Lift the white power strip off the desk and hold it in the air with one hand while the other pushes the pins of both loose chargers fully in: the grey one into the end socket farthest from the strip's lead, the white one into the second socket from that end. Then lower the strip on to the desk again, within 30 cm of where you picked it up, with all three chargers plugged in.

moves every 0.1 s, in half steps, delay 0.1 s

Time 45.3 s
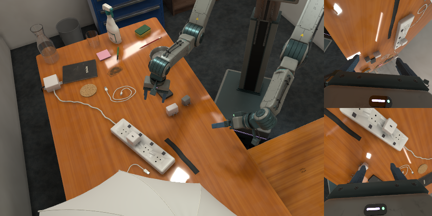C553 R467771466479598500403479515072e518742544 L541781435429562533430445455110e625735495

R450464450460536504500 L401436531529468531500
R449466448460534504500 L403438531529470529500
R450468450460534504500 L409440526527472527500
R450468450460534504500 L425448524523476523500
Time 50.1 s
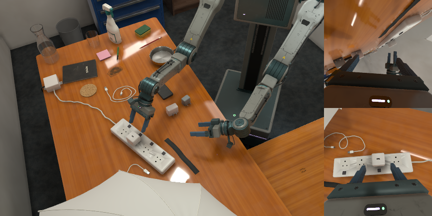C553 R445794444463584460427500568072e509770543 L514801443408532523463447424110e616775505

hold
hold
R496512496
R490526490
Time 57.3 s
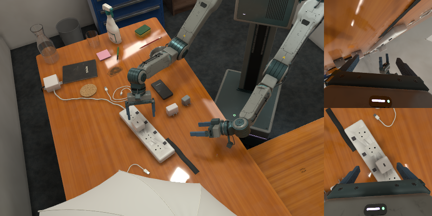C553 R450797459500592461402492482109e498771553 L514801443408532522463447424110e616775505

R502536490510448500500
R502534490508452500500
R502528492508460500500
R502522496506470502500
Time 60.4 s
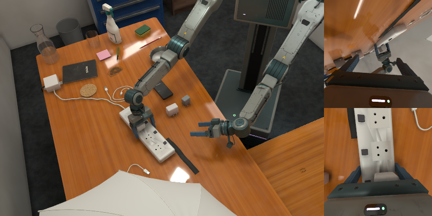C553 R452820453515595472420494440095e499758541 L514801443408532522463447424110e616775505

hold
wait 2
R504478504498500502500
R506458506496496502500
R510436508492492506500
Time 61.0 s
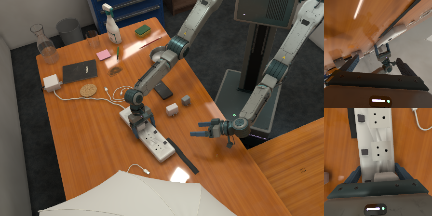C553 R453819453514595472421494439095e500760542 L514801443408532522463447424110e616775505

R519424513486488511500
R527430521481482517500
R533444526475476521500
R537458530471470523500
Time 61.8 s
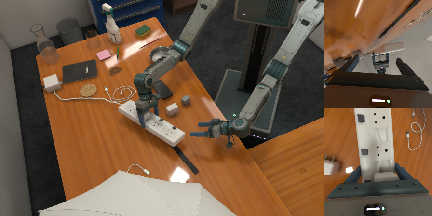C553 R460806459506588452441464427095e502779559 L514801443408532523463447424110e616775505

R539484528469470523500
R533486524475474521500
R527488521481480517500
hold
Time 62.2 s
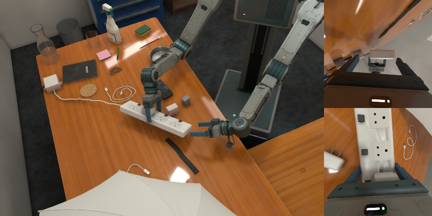C553 R466804463504580440459447426095e504788571 L514801443408532523463447424110e616775505

R512492507
hold
hold
hold
R500492502496498502500
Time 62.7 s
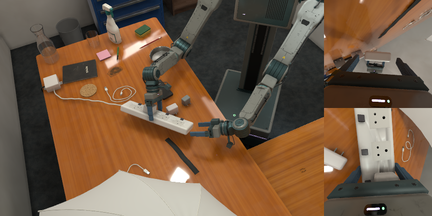C553 R467804464504578438463443427095e504790575 L514801443408532522463447424110e616775505

R498494502
R496494504496498504500 L496494506
L488494511
R502492504498500502500 L477492515
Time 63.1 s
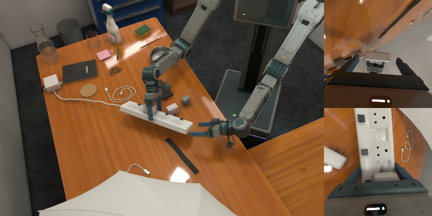C553 R466804464504577436464442427095e504790576 L513801443408532522463447424110e616775505

R502492502 L471492519
L465490524
L463492526
L459496524
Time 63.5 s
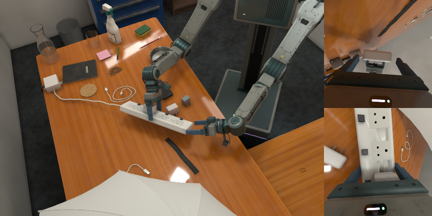C553 R466804464504577436464441427095e504790576 L507801446408532522463447424110e613773506

L457500522
L457504520
L459506518
L461508516
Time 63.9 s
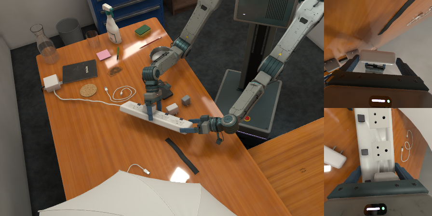C553 R466804464504577436464441427095e504790576 L500802449408532523463447424110e609769505

L463506516
L467504514
L475502511500500500500
L484498509
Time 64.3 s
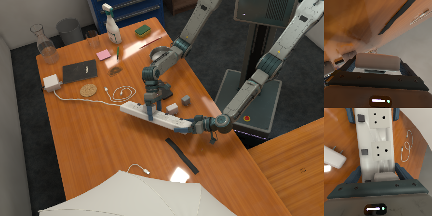C553 R466804464504577436464441427095e504790576 L494803451408532523463447424110e605760502

hold
hold
L506494508500500500460
L508494508500500500460
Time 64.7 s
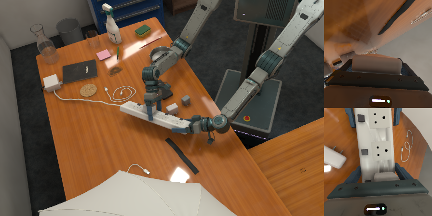C553 R466804464504577436464441427095e504790576 L492804451408532523463447424110e603754499

L508494506500500500460
L506494506
hold
L506492504500500500460
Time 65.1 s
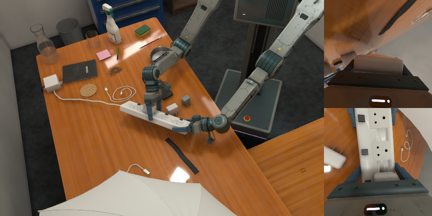C553 R466804464503577436464441428095e504790576 L492804451408532523463447424094e604754499

L506492506500500500490
L506492506500500502490
L506492506500500502490e502504502
Le502506504
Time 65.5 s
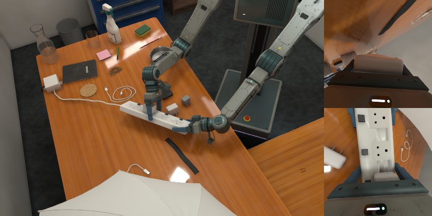C553 R466804464503577436464441428095e504790576 L492804451408532523462447424094e603752498

hold
hold
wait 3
R504496502500500500515
hold
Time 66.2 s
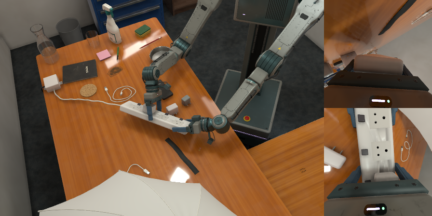C553 R466804464503577436464441428095e504790576 L492804451408532523462447424094e603753498

hold
hold
L506486506
hold
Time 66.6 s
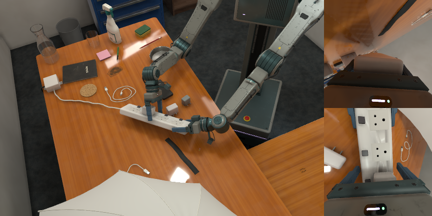C553 R466804464503577436464441428110e504790576 L492804451409534523462447424094e603752498

hold
L508490506502500504490
R502488508 L508488506502500504490
R503474520 L508488506500500504490
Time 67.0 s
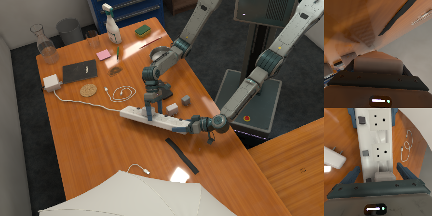C553 R466804464503577436464441428110e504791576 L492804451409534523462447424094e603752498

R500452536
R498430552
R509422566502502496460
R530428575505506486460 L508490508
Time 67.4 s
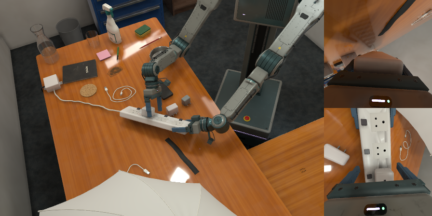C553 R466799468503577436464441428110e501790579 L492804451409534523461447425094e603752498

R554446578507510476460
R576466574510514465500 Le502500498
R587486570512516459500 L508488506500500508500
R593500564514518455476 L506486504494500510500e502498498
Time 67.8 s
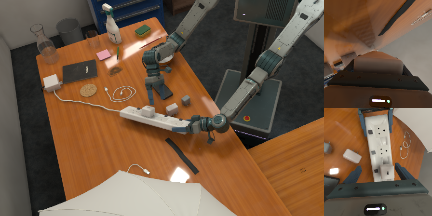C553 R472790480508578438455447428088e496789589 L492804451409534523461447425094e603753499

R595512558514518455500 L504484502489502515500e504502502
R595522554514518453500 L504482502483502517500e502504500
R592532550512518453500 L504480502479504517500e504510502
R588542544512518453500 L504478500475504519500e504512504
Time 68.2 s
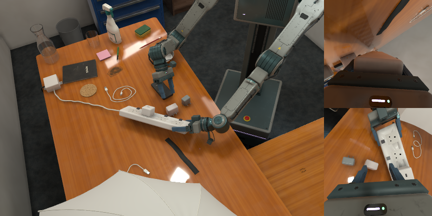C553 R485791489520579442438464430064e497791597 L492804450408532522463442428094e603753499

R586548540512518455500 L502478500473504519500e504512504
R582552536514518457500 L504478500471502523500e504516502
R574548531512516461500 L504476498471502525500e504516506
R559540523511512469500 L504476498469502525500e504516506
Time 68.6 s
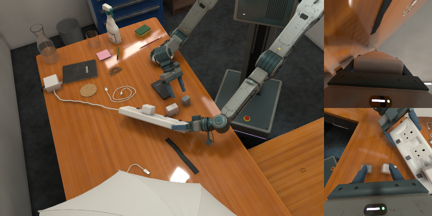C553 R500800495534576444424488437064e503796606 L491802449405527519467427440094e604755500

R541526516505508480500 L504476498467502526500e504512508
R523512511503504488500 L504476500467502524500e504512506
L504476502467502526500e504510508
R506498504 L504478504467502526500e502508506
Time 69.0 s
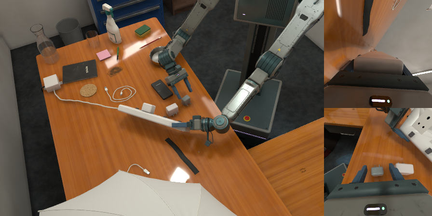C553 R506804498540573445420499440064e506798609 L491800448403520516474416453094e604757500

L506478506467502526500e502506506
L506480506467500524500e502504504
L506480508469500523500e502502506
L506480508471500523500e502502506
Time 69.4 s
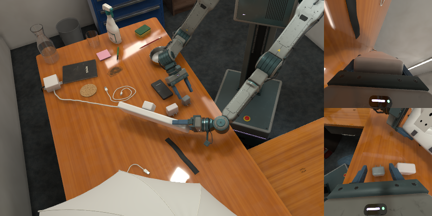C553 R506804498541573445420500440064e506798609 L490798448402512514485405472094e604758501

L506480508473500521500e502502504
L508482506475498521500e502500504
L508482504477498519500e502498504
L508484506479498517500e502500504
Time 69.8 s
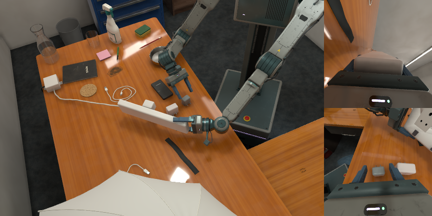C553 R506804498541573445420500440064e505799609 L490797448401506512492401485094e604759501

L508484506485498515500e502500504
Le502502504
Le502502504
Le502502504
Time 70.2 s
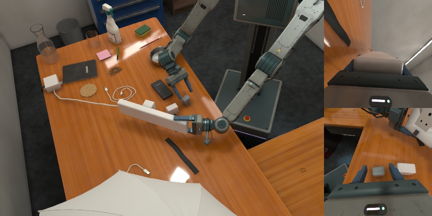C553 R506804498541573445420500440064e505799609 L490796448401502511498400496094e604759501

Le502502504
Le502500504
Le502500504
Le502500504
Le502500504
Le502500504
R502498502 Le502500504
R500510506 Le502500504
R498526510 Le502500504
R495546516500498502500 Le502500504
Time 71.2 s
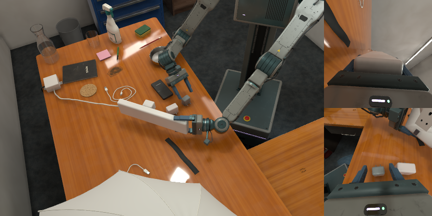C553 R506805498541573445420500440064e505799609 L490796448401501511498400496094e604759501

R493560518 Le502500504
R499562514 Le502500504
R504552504 Le502500504
R512540493 Le502500504
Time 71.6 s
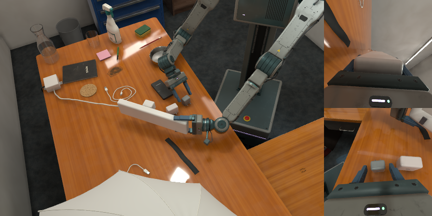C553 R505814500541573446420500439064e507800613 L490796448401501511498400496094e604759501

R514528489 Le502500504
R512516489 Le502500504
Le502500504
Le502500504
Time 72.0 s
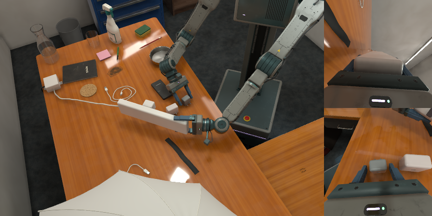C553 R506819499541573446421500439064e511802612 L490796448401501511498400496094e604759501

R504496502500500500460 Le502500504
R502496502500500500460 Le502500504
R502496502500500500460 Le502500504
R502496502500500500460 Le502500504
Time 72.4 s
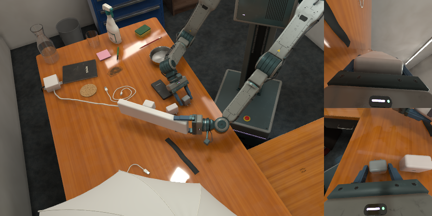C553 R506819499541573446421500439048e512802611 L490796448401501511498400496094e604759501

R502496502498500500490 Le502500504
R502496502498500500490 Le502500504
R504496502500500500490 Le502500504
Le502500504
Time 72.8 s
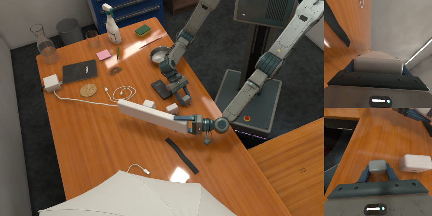C553 R506819499541573445421500439044e511802612 L490796448401501511498400496094e604759501

Le502500504
Le502500504
Le502500504
Le502500504
Le502500504
Le502500504
Le502500504
Le502500504
Le502500504
Le502500504
Le502500504
Le502500504
Le502500504
Le502500504
Le502500504
Le502500504
R502492502 Le502500504
R502476504 Le502500504
R502456502500502502500 Le502500504
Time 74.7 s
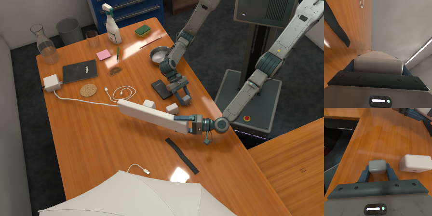C553 R506819499541573446421500439044e511802612 L490796448401501511498400496094e604759501

R499444486500516502500 Le502500504
R496440466500530502500 Le502500504
R493444446500542500500 Le502500504
R491448436500548500500 Le502500504
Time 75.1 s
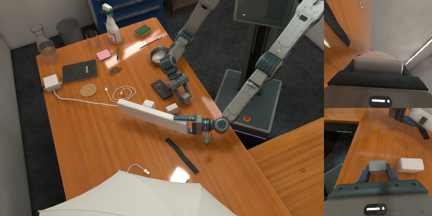C553 R506812496536574443415500447044e511802608 L490796448401501511498400496094e604759501

R489452432502550500500 Le502500504
R489456434502552502500 Le502500504
R489458440502554502500 Le502500504
R489458444502554502500 Le502500504
